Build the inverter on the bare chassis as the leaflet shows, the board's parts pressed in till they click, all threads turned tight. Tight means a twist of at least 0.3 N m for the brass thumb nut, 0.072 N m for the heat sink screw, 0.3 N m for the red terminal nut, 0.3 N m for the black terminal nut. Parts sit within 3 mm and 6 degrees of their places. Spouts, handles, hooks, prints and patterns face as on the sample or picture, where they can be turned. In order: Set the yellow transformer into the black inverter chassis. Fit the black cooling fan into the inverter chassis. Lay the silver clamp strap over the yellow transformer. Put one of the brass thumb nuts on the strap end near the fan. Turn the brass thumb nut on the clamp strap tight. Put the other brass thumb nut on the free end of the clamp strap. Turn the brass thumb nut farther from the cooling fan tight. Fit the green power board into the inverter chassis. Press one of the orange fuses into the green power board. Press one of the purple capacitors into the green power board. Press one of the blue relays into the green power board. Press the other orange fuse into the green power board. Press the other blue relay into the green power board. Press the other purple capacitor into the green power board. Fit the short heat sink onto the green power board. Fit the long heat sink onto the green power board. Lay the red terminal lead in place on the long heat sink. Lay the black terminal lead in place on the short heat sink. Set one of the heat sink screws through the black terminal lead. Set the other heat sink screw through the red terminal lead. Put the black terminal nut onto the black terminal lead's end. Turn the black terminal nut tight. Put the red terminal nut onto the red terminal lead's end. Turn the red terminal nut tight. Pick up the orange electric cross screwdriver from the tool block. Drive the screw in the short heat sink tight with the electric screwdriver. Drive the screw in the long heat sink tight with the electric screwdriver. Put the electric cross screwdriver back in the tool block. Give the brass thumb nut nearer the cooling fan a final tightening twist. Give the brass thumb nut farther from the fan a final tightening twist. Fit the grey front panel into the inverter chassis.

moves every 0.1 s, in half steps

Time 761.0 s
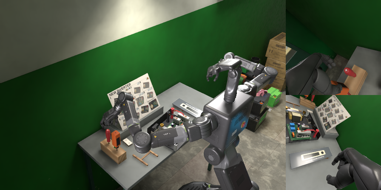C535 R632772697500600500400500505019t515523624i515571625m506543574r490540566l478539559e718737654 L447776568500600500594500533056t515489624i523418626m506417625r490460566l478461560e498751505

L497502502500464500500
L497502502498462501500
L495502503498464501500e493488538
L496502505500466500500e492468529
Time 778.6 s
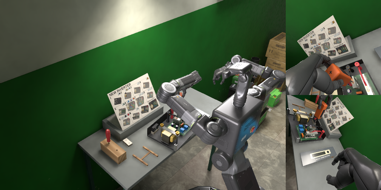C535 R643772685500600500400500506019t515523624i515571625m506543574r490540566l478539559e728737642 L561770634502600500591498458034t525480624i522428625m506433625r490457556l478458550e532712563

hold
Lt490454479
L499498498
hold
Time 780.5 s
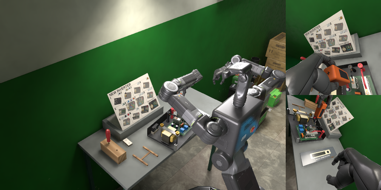C535 R642772685500600500400500506019t515523624i515571625m506543574r490540566l478539559e728737642 L561769634501600501597499475035t509479624i525430626m507428626r490457556l478458550e535712566

hold
L501498497499496498500
L501498497499496498500t509455480i496523492
hold
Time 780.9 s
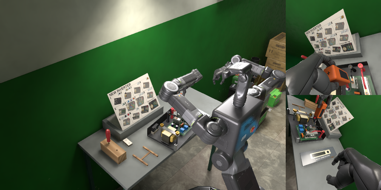C535 R643772686500600500400500506019t515523624i515571625m506543574r490540566l478539559e728737642 L561770635502600501598498478035t510479624i524430626m507428626r490457556l478458550e535712566

Lt510455480m498525490
hold
hold
L500494496t510454480
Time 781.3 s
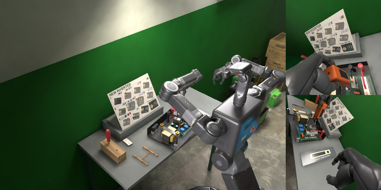C535 R643772685500600500400500506019t515523624i515571625m506543574r490540566l478539559e728737642 L561769634502600501597498478035t511479624i524430626m507428626r490457556l478458550e535712566

L500492496
L499488498
L499486498
L501488497
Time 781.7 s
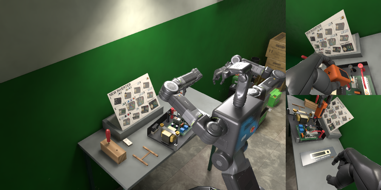C535 R643773686500600500400500506019t515523624i515571625m506543574r490540566l478539559e728737642 L561768635503600500597498478035t514479624i523429626m507429626r490457556l478458550e535712566

L500492496
L498494497500498500500
Lt508454479i498524492m498523490
hold
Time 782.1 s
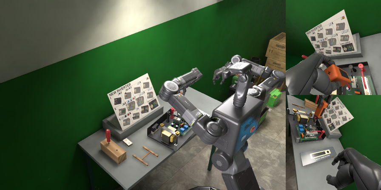C535 R643772686500600500400500506019t515523624i515571625m506543574r490540566l478539559e728737642 L561768634503600500598498479035t515480624i524429626m506429626r490457556l478458550e536711566

L501484497500502500500
L501464497
L517452501500506500500
L549456509503512501500e534474516
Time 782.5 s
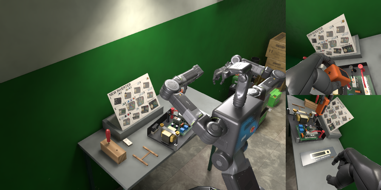C535 R642772685500600500400500506019t515523624i515571625m506543574r490540566l478539559e728737642 L563761635503600500597497475035t516480624i524429626m505429625r490457556l478458550e537709566

L577476517503516501500e548482531
L586500519501516502500e553496538
L566520514501512502500e539506532
L531532504
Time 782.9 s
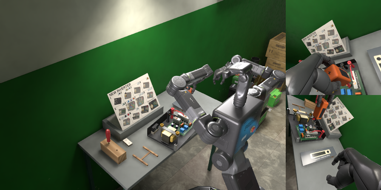C535 R643772686500600500400500506019t515523624i515571625m506543574r490540566l478539559e728737642 L579762639501600501594499466035t517480624i524429626m505430625r490457556l478458550e546707572

L503528498
L495512496
hold
L501496497500502500500
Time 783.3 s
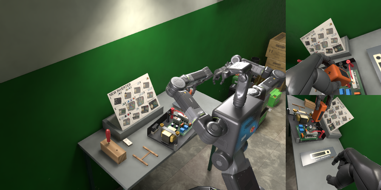C535 R642772685500600500400500505019t515523624i515571625m506543574r490540566l478539559e728737642 L579766639501600501594499466035t517480624i524429626m505430625r490457556l478458550e546709573

hold
hold
L495502496
L492506495502500499500
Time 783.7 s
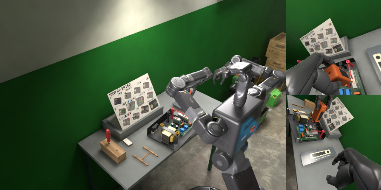C535 R643773686500600500400500506019t515523624i515571625m506543574r490540566l478539559e728737642 L579766639501600501594499465035t517480624i524429626m505430625r490457556l478458550e546709573

hold
L498498497
Lt504454479i496525491
hold
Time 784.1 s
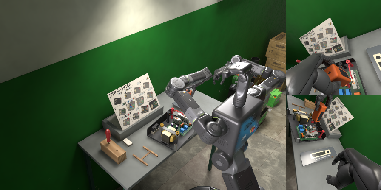C535 R643772685500600500400500506019t515523624i515571625m506543574r490540566l478539559e728737642 L578767639502600502594499465035t516480624i524429626m505430625r490457556l478458550e545710573

hold
L498496497
hold
hold
L498496497
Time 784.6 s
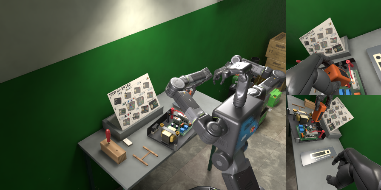C535 R643772686500600500400500506019t515523624i515571625m506543574r490540566l478539559e728737642 L578767639502600502594499465035t516479624i522429626m504430625r490457556l478458550e545710573

hold
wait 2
L501500497t503454480
L501502497
L501504497
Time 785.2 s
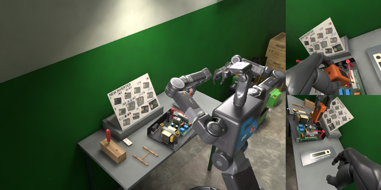C535 R643772686500600500400500506019t515523624i515571625m506543574r490540566l478539559e728737642 L578768639502600502594499465035t516479624i522429626m504429625r490457556l478458550e545710573

L499504498
L499506498
L500506496
L500496496
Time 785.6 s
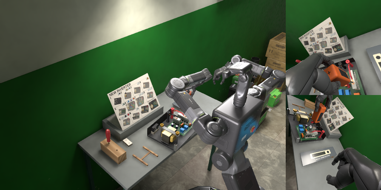C535 R643772685500600500400500506019t515523624i515571625m506543574r490540566l478539559e728737642 L578768639502600502594499465035t515479624i522429626m504429625r490457556l478458550e545711573

L499496498
hold
hold
hold
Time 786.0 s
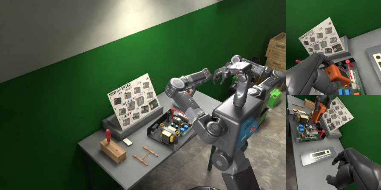C535 R643773686500600500400500506019t515523624i515571625m506543574r490540566l478539559e728737642 L578768639502600502594499465035t515479624i522429626m504429625r490457556l478458550e545711573

Lt503454480
L500498496
L500502496
L499508498
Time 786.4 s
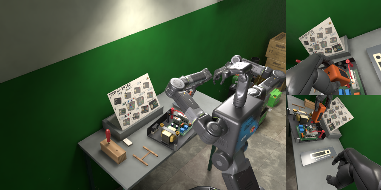C535 R643772685500600500400500506019t515523624i515571625m506543574r490540566l478539559e728737642 L578768639502600502594499465035t514479624i522429626m504429625r490457556l478458550e545711573

L499512498
L499512498497502499500
L499510498
hold
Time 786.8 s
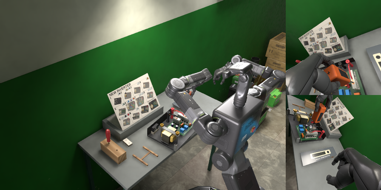C535 R643772685500600500400500506019t515523624i515571625m506543574r490540566l478539559e728737642 L578769639502600502593499464035t514479624i522429625m504429625r490457556l478458550e545711573

L500510496500502500500
L500510496
hold
L499510498497502499500
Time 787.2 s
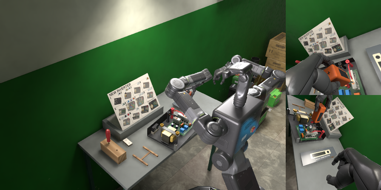C535 R643772685500600500400500506019t515523624i515571625m506543574r490540566l478539559e728737642 L578769639501600502593499464035t514479624i522429625m504429625r490457556l478458550e544711573

hold
L499510498500502500500
L499510498500502500500
hold
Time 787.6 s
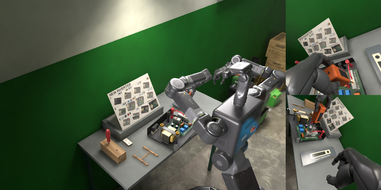C535 R643772685500600500400500506019t515523624i515571625m506543574r490540566l478539559e728737642 L578769639501600502593500462035t514479624i522429625m504429625r490457556l478458550e544711573

L498510497499502498500
hold
L499510498500502500500
hold
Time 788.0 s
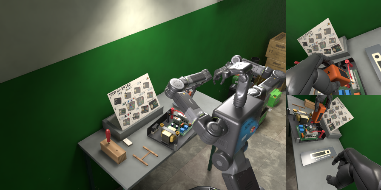C535 R643772685500600500400500506019t515523624i515571625m506543574r490540566l478539559e728737642 L578769639502600502592499462035t514479624i522429625m504429625r490457556l478458550e544711573

L501510497498502501500
hold
L498510497499502498500
L496510498499504498500
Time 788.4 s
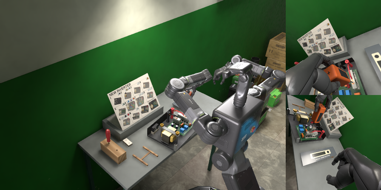C535 R643772685500600500400500506019t515523624i515571625m506543574r490540566l478539559e728737642 L578769639501600502592499461035t514479624i522429625m504429625r490457556l478458550e544711573

hold
hold
hold
L501510497500502500500
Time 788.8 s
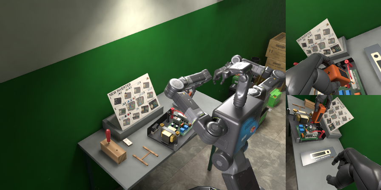C535 R643772685500600500400500506019t515523624i515571625m506543574r490540566l478539559e728737642 L578769639502600502591499459035t514479624i522429625m504429625r490457556l478458550e543712573

hold
hold
L496510498497502499500
hold
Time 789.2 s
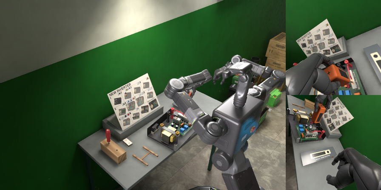C535 R643772685500600500400500506019t515523624i515571625m506543574r490540566l478539559e728737642 L578769639501600502591500459035t514479624i522429625m504429625r490457556l478458550e543712573

hold
L498510497500502500500
hold
hold
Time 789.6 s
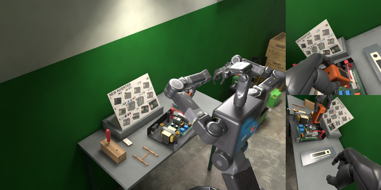C535 R643772685500600500400500506019t515523624i515571625m506543574r490540566l478539559e728737642 L578769639501600502590500457035t514479624i522429625m504429625r490457556l478458550e543712572

L499510498499502498500
hold
L499510498498502501500
hold
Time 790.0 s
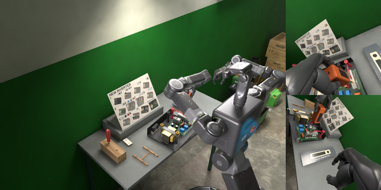C535 R643772685500600500400500506019t515523624i515571625m506543574r490540566l478539559e728737642 L578770639502600502590499457035t514479624i522429625m504429625r490457556l478458550e543712572

L501510497500502500500
hold
L498510497499504498500
hold
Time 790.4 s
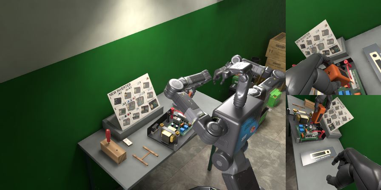C535 R643772685500600500400500506019t515523624i515571625m506543574r490540566l478539559e728737642 L578770639502600502590499456035t517479624i522429625m504430625r490457556l478458550e543712572

L497498499500500500500
Lt498454480m502520492
L500498500
Lt492453479m501517492
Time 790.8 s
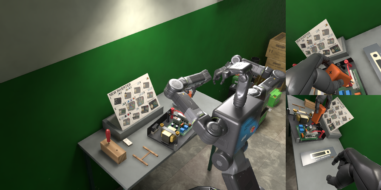C535 R643772685500600500400500506019t515523624i515571625m506543574r490540566l478539559e728737642 L578770639502600502590499457033t527480624i520429625m506434624r490457556l478458550e543712572

Lt487453479m500515493
hold
Lt485453478
hold
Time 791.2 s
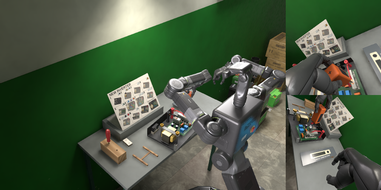C535 R643772686500600500400500506019t515523624i515571625m506543574r490540566l478539559e728737642 L578769639502600502590499457035t518479624i521428625m506430625r490457556l478458550e543712573

Lt493454479m500520491
hold
L496496498t501456481i499525492m500523491
hold
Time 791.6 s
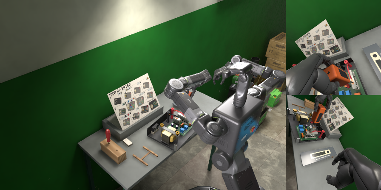C535 R643772685500600500400500506019t515523624i515571625m506543574r490540566l478539559e728737642 L578769639502600502590499457035t511479624i522429625m507428625r490457556l478458550e543712572

hold
hold
L499496498500488500500
L499496498500472500500t502455480i498524492
L499496498500466500500
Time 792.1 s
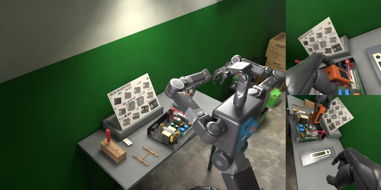C535 R643772685500600500400500506019t515523624i515571625m506543574r490540566l478539559e728737642 L578769639501600502595499467035t509479624i524430625m509428626r490457556l478458550e545712574

L501496497500468500500
L500496496500480500500t509456481i496522493m496525489
hold
Lt514457482m496526489
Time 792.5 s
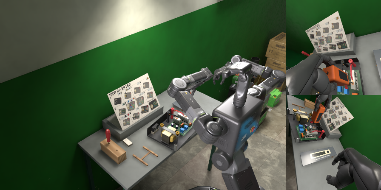C535 R643773686500600500400500506019t515523624i515571625m506543574r490540566l478539559e728737642 L578770639501600502598500483034t505478623i524431625m507427626r490457556l478458550e548713576

hold
L501496497499500498500t514456481
L501494497
L501490497t511455480i497524492
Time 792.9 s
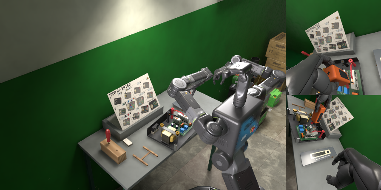C535 R643772686500600500400500506019t515523624i515571625m506543574r490540566l478539559e728737642 L578769639501600502598499483035t511479624i524430626m506428626r490457556l478458550e548713576

L499486498
L498486497
hold
hold
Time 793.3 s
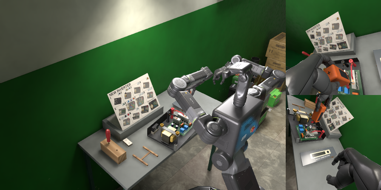C535 R643772686500600500400500506019t515523624i515571625m506543574r490540566l478539559e728737642 L578768639501600502598499483035t512479624i524429626m505429625r490457556l478458550e548712576

L501496497t509454480m500523490
hold
L499492498
L499472498500502500500
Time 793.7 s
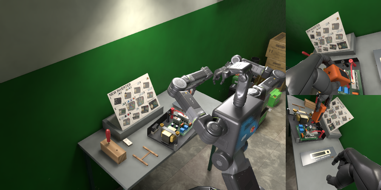C535 R643773686500600500400500506019t515523624i515571625m506543574r490540566l478539559e728737642 L578768639501600502598499483035t514479624i524429626m506429625r490457556l478458550e548712576

L496454493
L475456468502494499500e482472476
L452468440503486501500e463462457
L438484421501482502500e459446440
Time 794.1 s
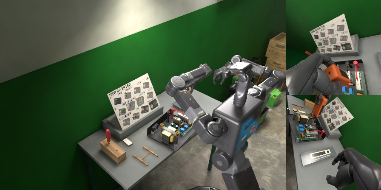C535 R643773686500600500400500506019t515523624i515571625m506543574r490540566l478539559e728737642 L573760633501600503599499487035t515479624i524429626m506429625r490457556l478458550e544706570

L431496414500480500500e467432431
L427502416499478498500e466446429
L425502420500476500500e458470432
L421502422500478500500e454488432
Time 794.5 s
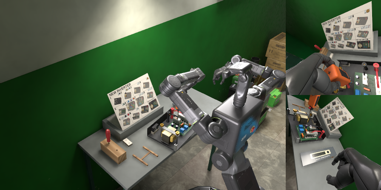C535 R643772685500600500400500505019t515523624i515571625m506543574r490540566l478539559e728736642 L557760616501600503600499503035t515479624i524429626m506429625r490457556l478458550e534696554

L418502427498478501500e464480428
L414502429498478501500t508454479i497525491e471480428
L412500430500478500500e465494427
L412502433500478500500e461508428
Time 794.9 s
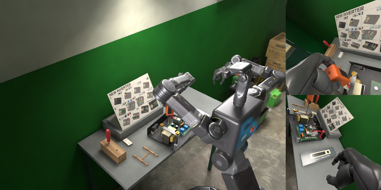C535 R643772685500600500400500506019t515523624i515571625m506543574r490540566l478539559e728737642 L539762601500600503598499519035t517480624i523429626m506429625r490457556l478458550e526693538

L410502434500478500500e465514430
L410502437498478501500e469516430
L409502440498478501500e474516434
L406502442501478502500e477518434
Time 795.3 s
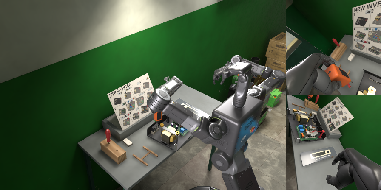C535 R643773685500600500400500506019t515523624i515571625m506543574r490540566l478539559e728737642 L522763589500600503595499533035t518479624i523429626m506430625r490457556l478458550e518697522

L405500444501480502500e481520436
L403502446500480500500t504454480e485520443
L404502447500478500500e488520451
L404502450501478502500e490520459
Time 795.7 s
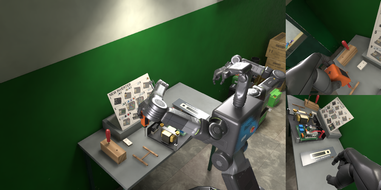C535 R643772685500600500400500506019t515523624i515571625m506543574r490540566l478539559e728737642 L499764576499600503587499549035t518479624i523429626m506430625r490457556l478458550e515701509

L402504454499480503500e487528465
L398502456499480503500t503454480
L398500459500480500500
L398502463500480500500
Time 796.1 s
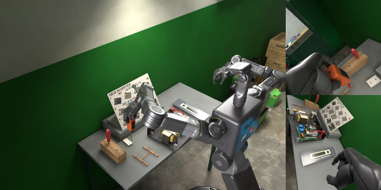C535 R642772685500600500400500506019t515523624i515571625m506543574r490540566l478539559e728736642 L477765567499600503579499562035t517479624i523429626m506430625r490457556l478458550e512707504

L396502467501480502500
L402510470499482503500e494516516
L417518475499486503500e494514520
L450528485501492502500e494514516
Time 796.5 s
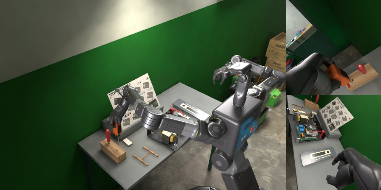C535 R642772685500600500400500506019t515523624i515571625m506543574r490540566l478539559e728737642 L458767561498600502571500571035t517479624i523429626m506430625r490457556l478458550e510711507

L482532495501496502500
L500520500t503454480
L503504501
hold
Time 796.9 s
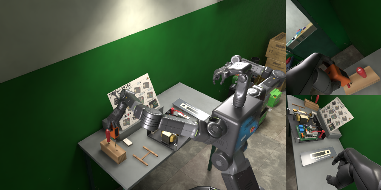C535 R642772685500600500400500506019t515523624i515571625m506543574r490540566l478539559e728736642 L454773559498600503568500573035t516479624i523429626m506430625r490457556l478458550e510713508

hold
hold
hold
L502496496500502500500
L504498495500504500500
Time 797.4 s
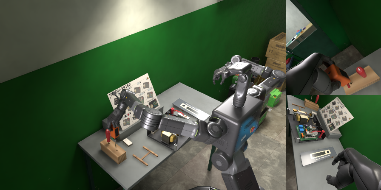C535 R642772685500600500400500506019t515523624i515571625m506543574r490540566l478539559e728736642 L454773559497600503569500572035t516479624i523429626m506429625r490457556l478458550e510713507

L505498492500506500500
L506498491500506500500
L506500491500506500500
L505500492500506500500
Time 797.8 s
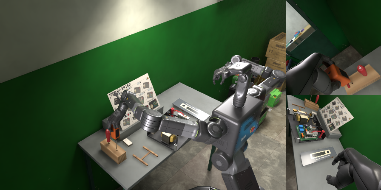C535 R642772685500600500400500506019t515523624i515571625m506543574r490540566l478539559e728736642 L455774558498600502572500569035t516479624i523429626m506429625r490457556l478458550e510713505

L503500493e497512488
L503504493500502500500e495518492
L502508496
L501508497
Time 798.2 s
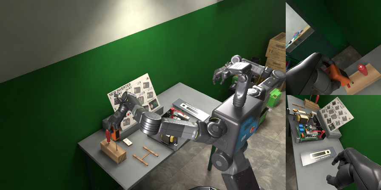C535 R642772685500600500400500506019t515523624i515571625m506543574r490540566l478539559e728737642 L455775557498600502573500568035t516479624i523429626m506429625r490457556l478458550e509716503

L502506499t503454480m499522491
hold
hold
hold
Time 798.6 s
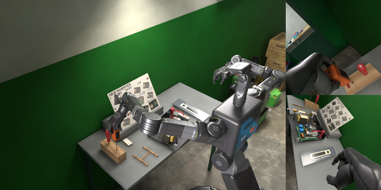C535 R642772685500600500400500506019t515523624i515571625m506543574r490540566l478539559e728737642 L455776557498600502573500568035t514479624i523429626m506429626r490457556l478458550e509716502

hold
L498514501
L496534505500502500500
L495546508
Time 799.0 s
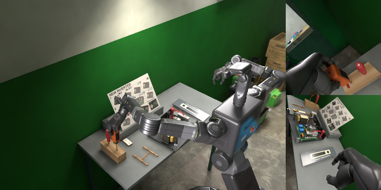C535 R642772685500600500400500506019t515523624i515571625m506543574r490540566l478539559e728737642 L455780558498600502574500567035t514479624i523429626m506429626r490457556l478458550e508718503

L495544508
L496538505
L498528504
L499520503
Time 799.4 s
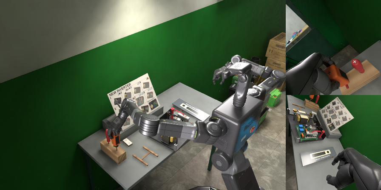C535 R642772685500600500400500506019t515523624i515571625m506543574r490540566l478539559e728737642 L454789559498600502574500567035t512479624i523429626m506429626r490457556l478458550e507722506

L500514500
L500504500502502499500
Lt508455480m499523490
hold
